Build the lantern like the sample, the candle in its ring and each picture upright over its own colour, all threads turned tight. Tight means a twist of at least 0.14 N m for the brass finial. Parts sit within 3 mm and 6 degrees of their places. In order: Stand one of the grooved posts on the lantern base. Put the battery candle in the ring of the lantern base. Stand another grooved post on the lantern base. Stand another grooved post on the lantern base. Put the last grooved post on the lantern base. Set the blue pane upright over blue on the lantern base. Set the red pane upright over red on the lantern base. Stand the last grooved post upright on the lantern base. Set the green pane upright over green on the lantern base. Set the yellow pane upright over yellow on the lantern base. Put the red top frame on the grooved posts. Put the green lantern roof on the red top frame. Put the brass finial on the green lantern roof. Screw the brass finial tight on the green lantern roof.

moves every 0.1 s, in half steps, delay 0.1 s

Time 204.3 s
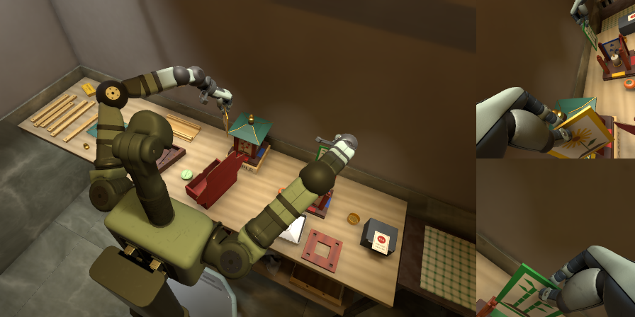C552 R603725433488599512553496584000t513531604i514543605m505537559r492534553e554655351 L493699463507599490406503466000t512469605i514456606m506464559r492466553e407645420

R499506498
hold
hold
hold
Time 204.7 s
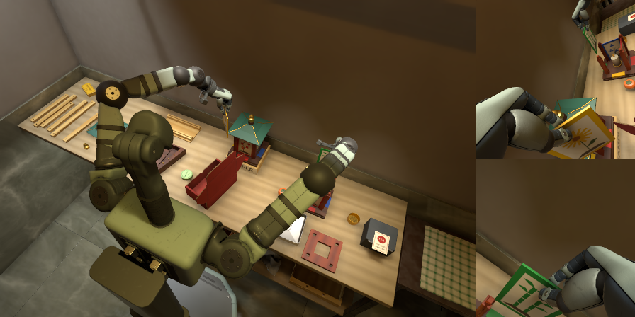C552 R604727433488599513554496584000t513531604i514543605m505537559r492534553e555656352 L493699463507599490406503466000t512469605i514456606m506464559r492466553e407645420

hold
hold
R496496500 L496498500
hold
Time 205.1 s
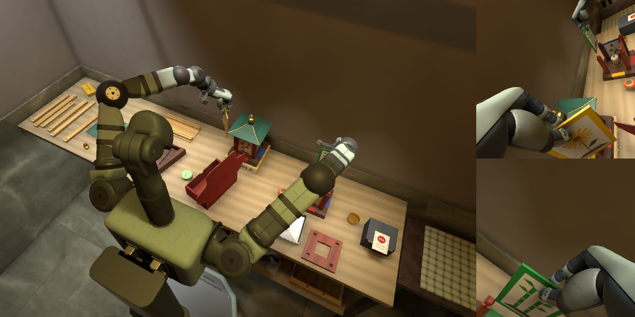C552 R604727433488599512554496584000t513531604i514543605m505537559r492534553e555656352 L493699463507599490406503466000t512469605i514456606m506464559r492466553e407645420

hold
R497498497
hold
hold
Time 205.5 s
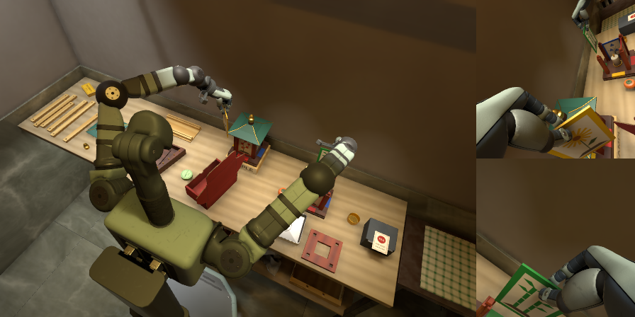C552 R603727434488599512554496584000t513531604i514543605m505537559r492534553e555656352 L493699463507599490406503466000t512469605i514456606m506464559r492466553e407645420

R497502497499500498500
R497506497499502496500
R497508497498502494500
R497510497
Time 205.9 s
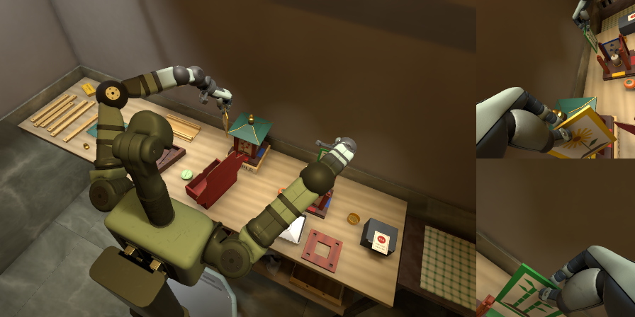C552 R604728433490599512555495584000t513531604i514543605m505537559r492534553e554655353 L493699463507599490406503466000t512469605i514456606m506464559r492466553e407645420

R497512497499500498500
R499512496
R496506500
R494500500
